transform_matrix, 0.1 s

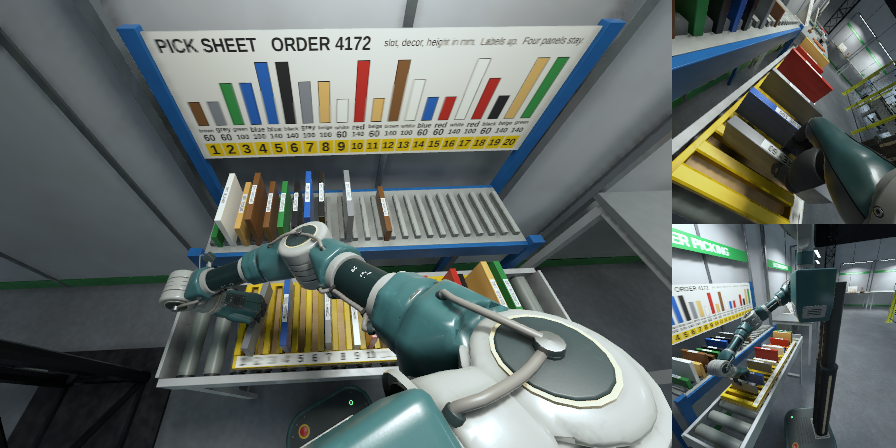R 422 70 872, -6 -2 -100, -39 -92 5, 3, tips 18 34 124, 16 60 126, 6 45 62, -10 43 56, -22 42 50. Base. Head -26 52. Camera 122 -34 1578, 55 -27 -79, -44 -90 0
matrix: 0.918 -0.392 -0.065 0.422 -0.394 -0.919 -0.023 0.070 -0.051 0.046 -0.998 0.872; gripper: 0.003; thumb: 0.018 0.034 0.124; index: 0.016 0.060 0.126; middle: 0.006 0.045 0.062; ring: -0.010 0.043 0.056; little: -0.022 0.042 0.050
base: 0.000 0.000 0.000
head: -0.455 0.909

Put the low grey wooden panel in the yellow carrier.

matrix: 0.919 -0.388 -0.066 0.422 -0.390 -0.921 -0.023 0.070 -0.052 0.046 -0.998 0.863; gripper: 0.000; thumb: 0.021 0.070 0.105; index: 0.023 0.022 0.104; little: -0.021 0.042 0.050
head: -0.452 0.907
